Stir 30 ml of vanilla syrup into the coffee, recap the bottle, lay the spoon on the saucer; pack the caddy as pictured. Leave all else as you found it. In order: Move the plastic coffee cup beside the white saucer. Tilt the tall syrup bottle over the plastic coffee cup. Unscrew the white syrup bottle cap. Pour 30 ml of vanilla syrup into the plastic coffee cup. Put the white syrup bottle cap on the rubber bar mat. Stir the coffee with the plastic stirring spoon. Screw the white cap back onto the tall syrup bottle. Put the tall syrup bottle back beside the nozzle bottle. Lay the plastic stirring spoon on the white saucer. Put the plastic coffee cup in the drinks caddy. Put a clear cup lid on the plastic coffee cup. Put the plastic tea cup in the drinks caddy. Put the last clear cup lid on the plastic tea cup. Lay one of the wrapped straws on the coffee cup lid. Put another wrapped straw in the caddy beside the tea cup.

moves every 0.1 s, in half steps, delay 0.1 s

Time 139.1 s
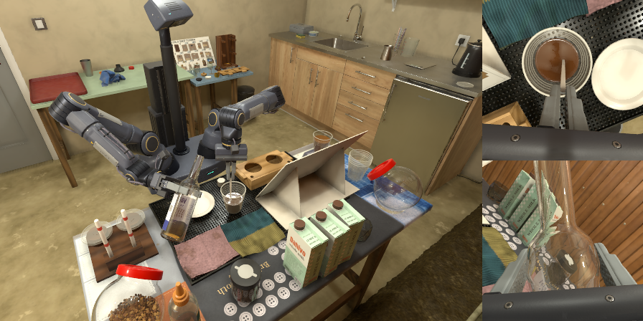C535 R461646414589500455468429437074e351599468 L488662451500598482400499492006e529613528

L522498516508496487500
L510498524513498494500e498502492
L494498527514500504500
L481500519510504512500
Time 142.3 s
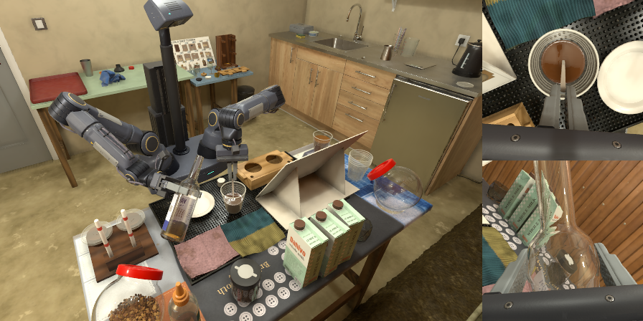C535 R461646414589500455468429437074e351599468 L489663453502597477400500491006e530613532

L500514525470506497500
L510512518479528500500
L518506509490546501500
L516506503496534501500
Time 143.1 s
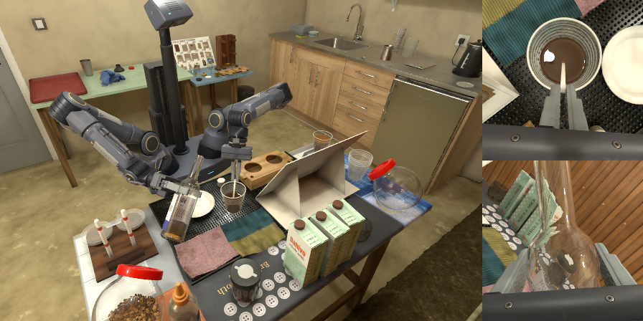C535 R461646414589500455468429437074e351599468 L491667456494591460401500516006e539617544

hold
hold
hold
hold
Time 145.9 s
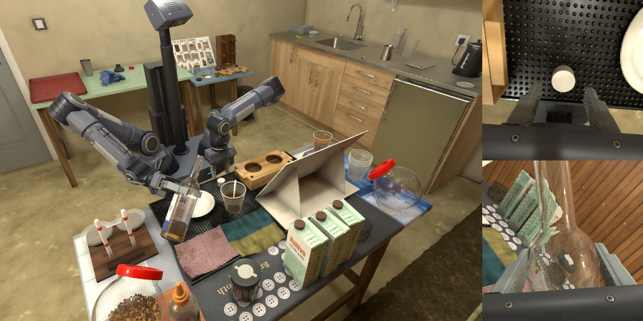C535 R461646414589500455468429437074e351599468 L476679480500600500416500445052e529608536

L501498502
hold
hold
L502514499
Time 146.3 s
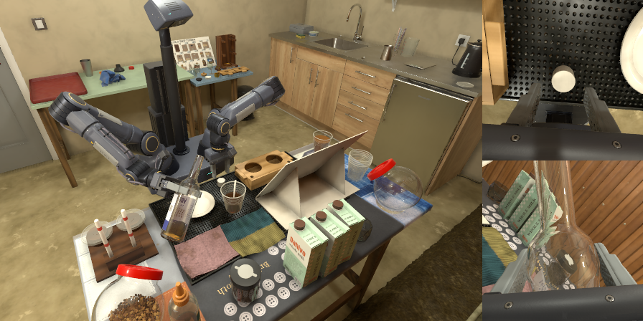C535 R461646414589500455468429437074e351599468 L476679480500600500416500445052e529608536

L501532497500500500497e510520484
L502542499
L500542500
L501538502
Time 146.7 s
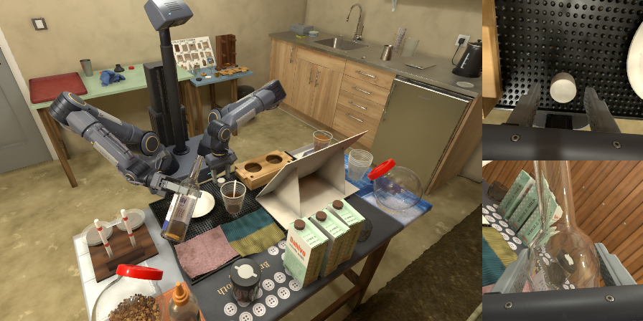C535 R461646414589500455468429437074e351599468 L476687479500600500416500445052e530611533

L501530502
L501516502
hold
hold
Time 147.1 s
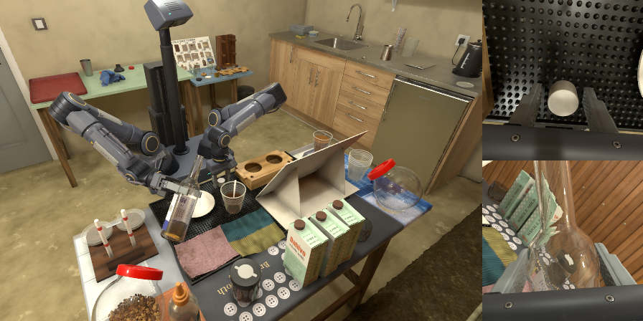C535 R461646414589500455468429437074e351599468 L476692479500600500416500445049e531613532

L499498503500500500460
L499498503500500500460
L501500502498500501466
hold
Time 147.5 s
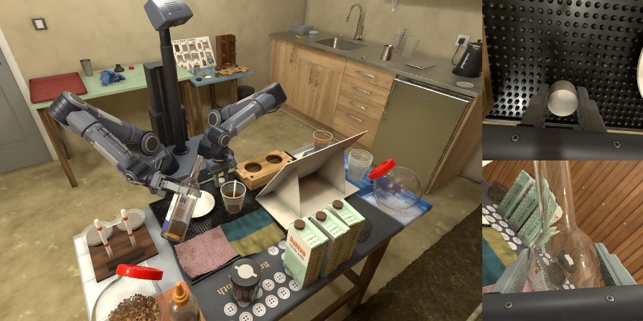C535 R460646414589500455468429437074e351599468 L476692479500600499416500445032e531613532

L501496502500500500500
L501486502
L499474503
L499468503
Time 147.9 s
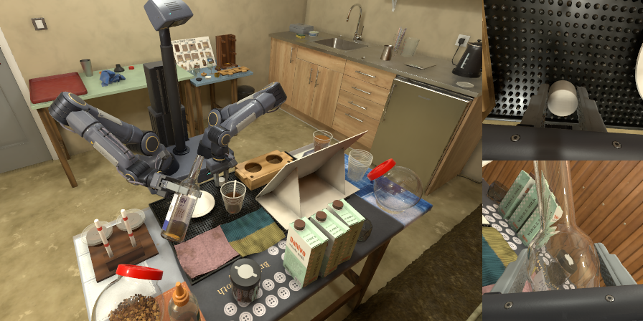C535 R461646414589500455468429437074e351599468 L476689479500600500416500445032e530612533

L499472504
L501484502
hold
hold
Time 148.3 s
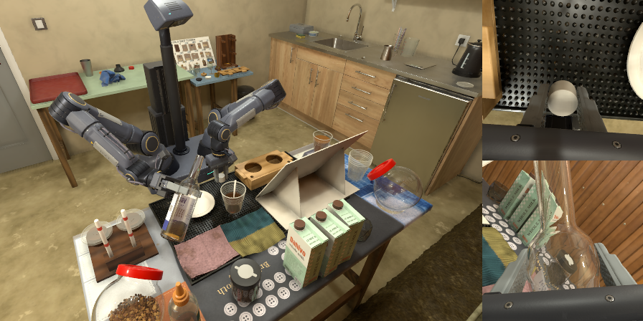C535 R461646414589500455468429437074e351599468 L476685479500600500416500445032e530610534

hold
L498484494497494503500
L496466487492486509500
L493446477488478516500e507492523
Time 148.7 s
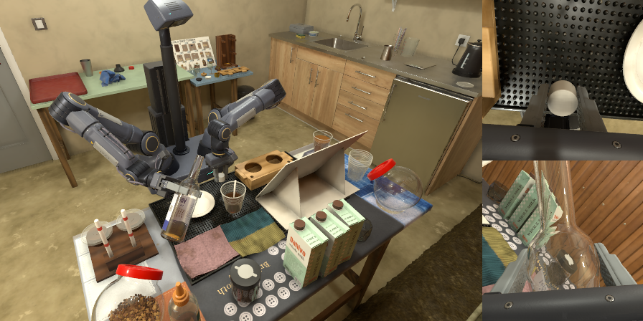C535 R461646414589500455468429437074e351599468 L476682477497600497419496442032e530609535

L490428468485472519500e507490527
L486412456481466525500
L484396450478460530500
L485388446476456531500
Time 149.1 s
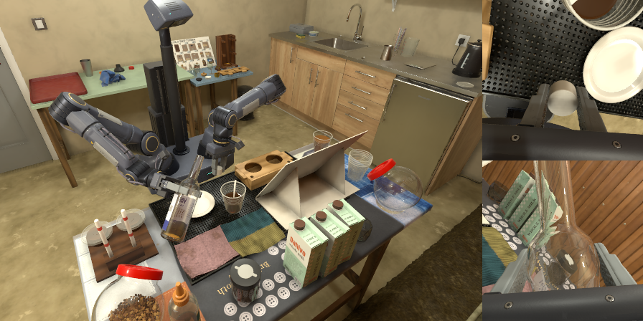C535 R461646414589500455468429437074e351599468 L473664468482597481439474425032e530605542

L486384443476454531500
L486386443475454533500e490480522
L488382443475454533500
L489386447476456531500
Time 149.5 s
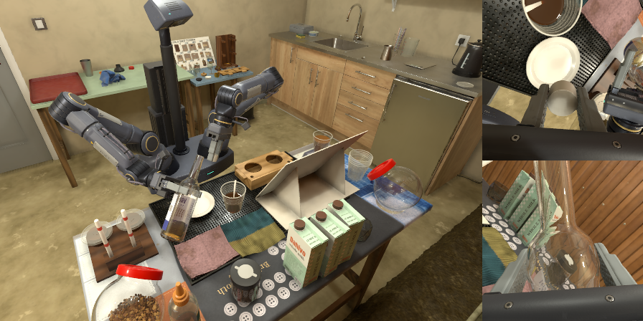C535 R461646414589500455468429437074e351599468 L470639456471585457475450417032e527600548

L489390447475458529500
L491410452479464526500
L491434459483472520500
L489472464489484512500
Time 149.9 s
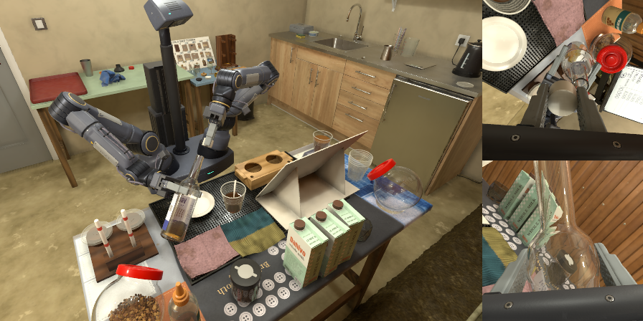C535 R461646414589500455468429437074e351599468 L468620445470572437508436423032e522595549

L488504468495494506500
L492514482499498503500
hold
hold
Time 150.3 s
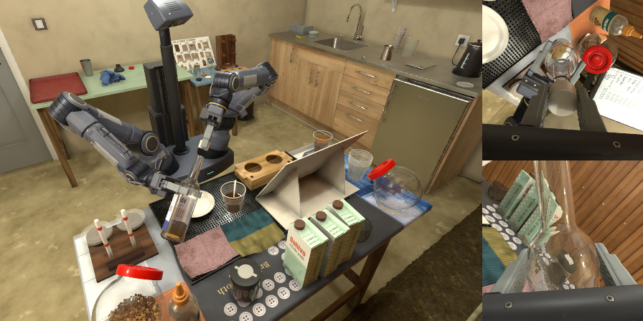C535 R461646414589500455468429437074e351599468 L466621440470570435512435425032e521596546

hold
hold
hold
L494508495500498500500
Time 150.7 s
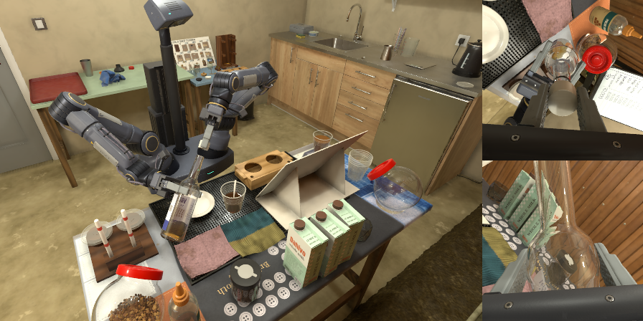C535 R461646414589500455468429437074e351599468 L466621440470570435512435425032e521596546

L490516488500496500500
L490516488
L495512491
L496510493
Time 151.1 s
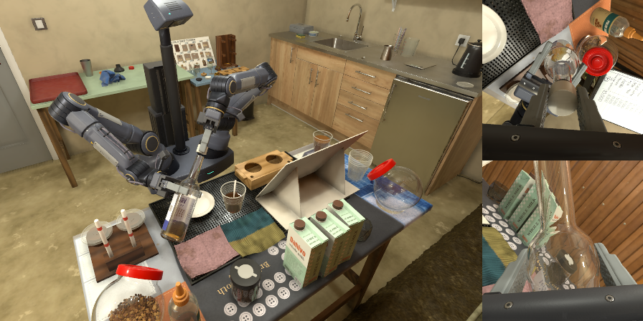C535 R460646414589500455468429437074e351599468 L465624437471570435513435425032e520596543

L496510493
L495510491
L496508493
hold
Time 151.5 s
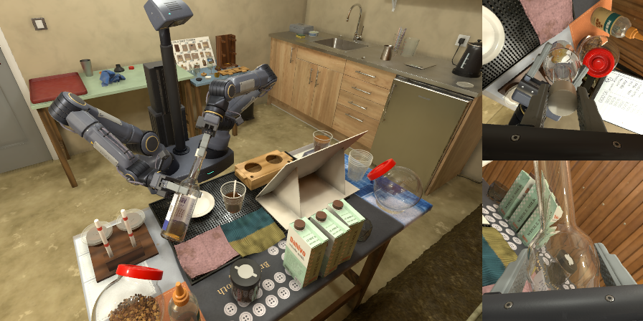C535 R461646414589500455468429437074e351599468 L464627435471570435513435425032e520597540

L501500502
hold
hold
L497502499
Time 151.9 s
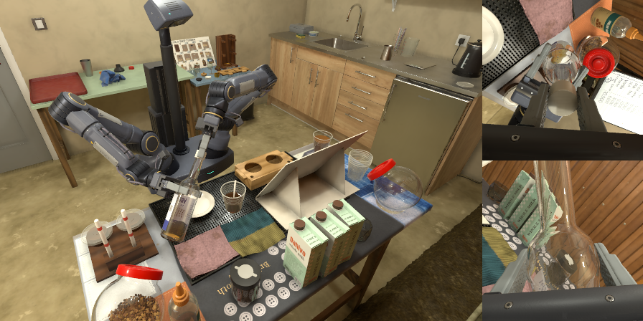C535 R461646414589500455468429437074e351599468 L464627435471570434513435425032e520597540

L497506497
L496506495
L497504497496504495500
L497502499487528473500
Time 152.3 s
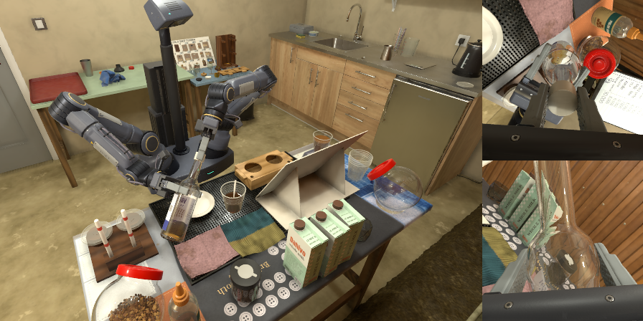C535 R460646414589500455468429437074e351600468 L463628434471570435511435425032e520598539

L502502499476552449500
L502500499472566438500
L502500499471568434500
L502500499471568434500
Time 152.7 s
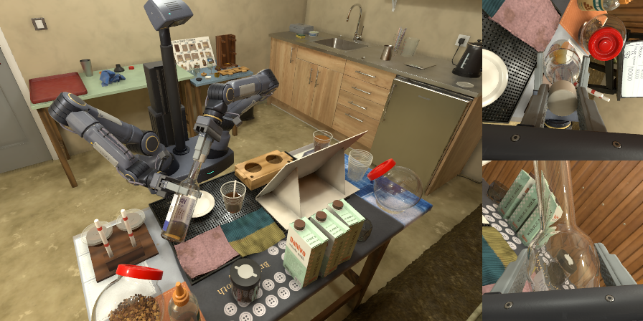C535 R460646414589500455468429437074e351600468 L462628434471570435453430446032e522601536

L503502501471568436500e515526483
L503502501471568434500
L502502499469568434500
L502502499470570432500
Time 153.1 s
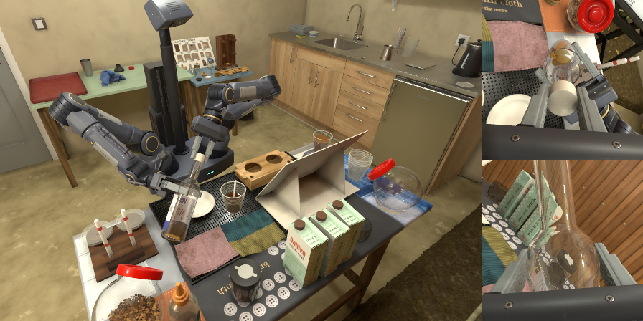C535 R460646414589500455468429438074e351600468 L462628434471570435410458495032e525606533

L502502499471568434500
L503502501471566436500
L503502501471566434500
L502502499470568432500
